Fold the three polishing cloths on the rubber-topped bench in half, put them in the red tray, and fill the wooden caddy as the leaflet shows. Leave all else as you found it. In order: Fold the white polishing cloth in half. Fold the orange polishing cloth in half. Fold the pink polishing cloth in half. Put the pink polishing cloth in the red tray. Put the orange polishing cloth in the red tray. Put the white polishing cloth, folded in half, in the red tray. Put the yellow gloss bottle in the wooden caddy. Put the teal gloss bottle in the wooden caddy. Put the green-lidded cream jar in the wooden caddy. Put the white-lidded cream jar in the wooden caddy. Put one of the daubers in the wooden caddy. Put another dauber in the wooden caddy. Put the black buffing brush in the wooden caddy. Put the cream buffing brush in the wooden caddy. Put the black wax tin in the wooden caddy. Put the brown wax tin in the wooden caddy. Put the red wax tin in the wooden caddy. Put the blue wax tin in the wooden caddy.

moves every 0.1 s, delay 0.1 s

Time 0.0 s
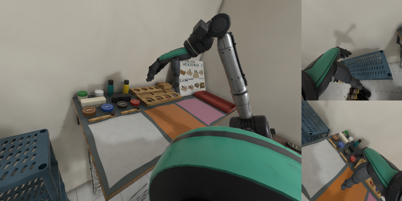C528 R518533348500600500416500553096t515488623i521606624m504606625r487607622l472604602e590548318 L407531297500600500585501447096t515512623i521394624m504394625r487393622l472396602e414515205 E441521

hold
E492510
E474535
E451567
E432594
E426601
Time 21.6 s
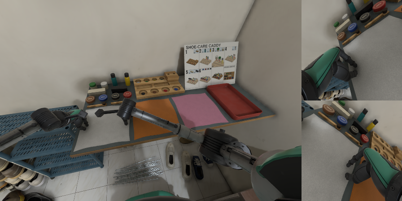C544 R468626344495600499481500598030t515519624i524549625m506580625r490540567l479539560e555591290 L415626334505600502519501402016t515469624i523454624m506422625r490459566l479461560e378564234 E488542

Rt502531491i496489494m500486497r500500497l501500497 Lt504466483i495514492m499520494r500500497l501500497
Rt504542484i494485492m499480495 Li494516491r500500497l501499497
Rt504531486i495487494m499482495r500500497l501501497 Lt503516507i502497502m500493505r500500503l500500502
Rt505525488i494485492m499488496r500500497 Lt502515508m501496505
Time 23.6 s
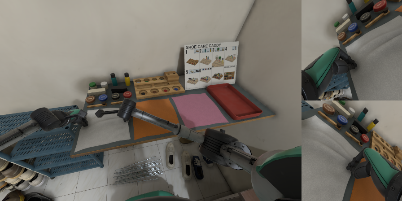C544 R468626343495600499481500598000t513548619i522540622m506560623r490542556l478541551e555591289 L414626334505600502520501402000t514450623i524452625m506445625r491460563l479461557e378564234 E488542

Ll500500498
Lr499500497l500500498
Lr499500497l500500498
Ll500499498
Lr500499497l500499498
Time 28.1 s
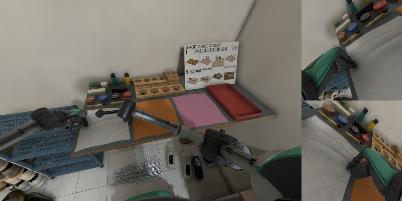C544 R468626343495600499481500598000t513548619i522540622m506560623r490543556l478542551e555591289 L415626334505600502520501402000t514449623i524453625m506445625r490457556l478459551e378564234 E488542

R500495498t502476506i504528506m500520503r500499503l501498505 L502496498t501520503i502478503m501479501r500502506l501502506
R501493498t501457506i503547505m500533503r500498508l501498508 L502494498t500551502i502455501m501465501r500503507l501502505
R501493498t501450505i502545503m500531502r500499505 L503494498t501550503i500457501m500463501r500501507
R501493497t501466500i499533498m500520500 L503494498t501539498i499473498m500476499l500500502
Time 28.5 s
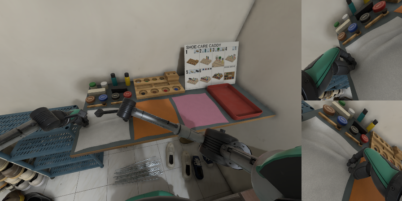C544 R468624343495600499481500598043t514521626i526574628m506584626r490541562l479539557e555591290 L415624333505600501520500402041t514477627i526423628m506420627r490460562l479461556e378563233 E488542

R500494497i497521495r500500502l500500502 L502495499i498489498r500499503
R500495498t501495499i497516496 L501496499t500507498r500500502l500500502
Ri498506499r500500502 Ll500500502
Rr500500502
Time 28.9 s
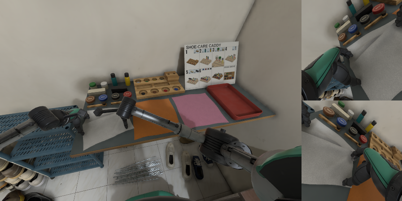C544 R468622342495600499481500598087t515498624i523602624m506597626r490541564l479539560e555591290 L416623333505600501520500402084t515502624i524404625m506404625r490460566l478461558e378563233 E488542

Ri500497501 L500499500l500500501
Ri501497501 Ll501500501
Ri501496501
hold
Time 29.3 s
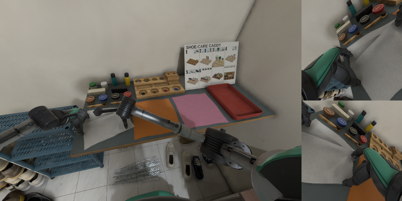C544 R468622342495600499481500598085t515498624i523599625m506597626r490541566l479539560e555591290 L416623333505600501520500402084t515503624i523404625m506404625r490460566l479461559e378562233 E488542

Ri500497500
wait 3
Rm498508499
Rm498517497
Rm498517497
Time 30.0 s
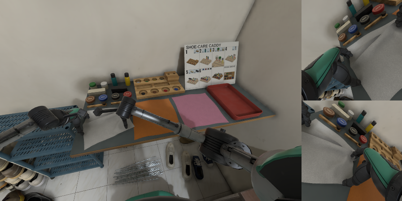C544 R468622342495600499481500598086t515498624i523596625m506601625r490541566l479539560e555591290 L416623333505600501520500402084t515503624i523404625m506404625r490460566l479461559e378562233 E488542

Rm499517495
Rm500516494
Rm500513495
Rm500509497
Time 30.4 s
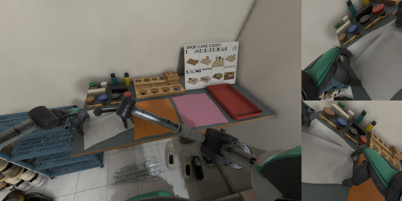C544 R468622342495600499481500598096t515498624i523596625m504624619r490541566l479539560e555591290 L416623333505600501520500402084t515503624i523404625m506404625r490460566l479461559e378562233 E488542

Rm500506498
Rm500505499
Rm500505499
Rm500505499
